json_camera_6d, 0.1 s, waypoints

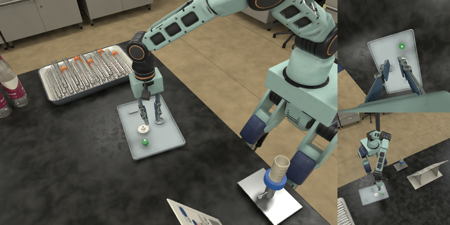R -61 15 944, 7 72 69, -94 27 -19, 30. Base. Camera 763, -5 -72 -69
{"arm": {"position": [-0.061, 0.015, 0.944], "rotation": [0.324, 0.635, -0.701, -0.944, 0.269, -0.193], "gripper": 0.030}, "base": [0.000, 0.000, 0.000]}

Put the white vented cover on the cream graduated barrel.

{"arm": {"position": [-0.100, 0.026, 0.995], "rotation": [0.408, 0.614, -0.675, -0.911, 0.318, -0.261], "gripper": 0.030}, "base": [0.000, 0.000, 0.000]}
